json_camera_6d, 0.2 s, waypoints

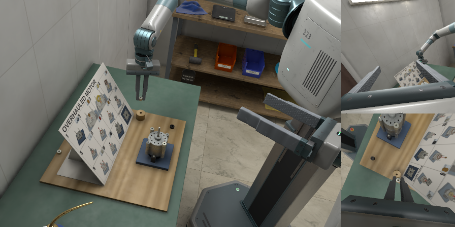R -126 -70 1274, -12 78 61, -98 0 -19, 15. L 181 -13 625, -76 -46 45, 60 -24 76, 128. Base. Camera 1783, 13 -72 -68
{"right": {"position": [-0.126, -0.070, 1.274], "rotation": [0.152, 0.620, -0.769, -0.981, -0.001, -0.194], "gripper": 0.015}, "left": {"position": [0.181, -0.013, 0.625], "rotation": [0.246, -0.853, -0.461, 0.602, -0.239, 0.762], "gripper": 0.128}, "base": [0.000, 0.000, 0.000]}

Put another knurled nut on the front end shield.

{"right": {"position": [-0.094, 0.008, 1.159], "rotation": [0.999, 0.018, 0.033, 0.012, 0.686, -0.727], "gripper": 0.000}, "left": {"position": [0.180, -0.013, 0.624], "rotation": [0.246, -0.852, -0.462, 0.602, -0.239, 0.762], "gripper": 0.128}, "base": [0.000, -0.001, 0.000]}
